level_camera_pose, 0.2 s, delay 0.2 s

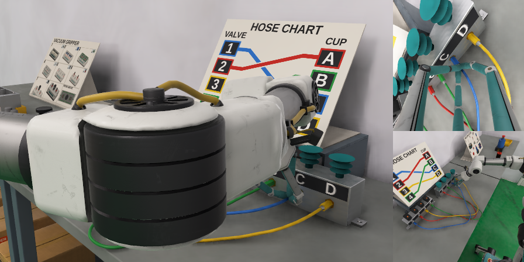R 195 366 773, 39 77 51, -46 64 -61, 0, tips 0 2 194, 4 6 199, -7 3 200. Base. Camera 1230, 0 29 96, 100 -1 0
R549592443539577551454564439000t500500500i500500500m500500500 B500500500

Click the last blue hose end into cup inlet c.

R548592442540576552455565439073t500526485i453470466m551471465
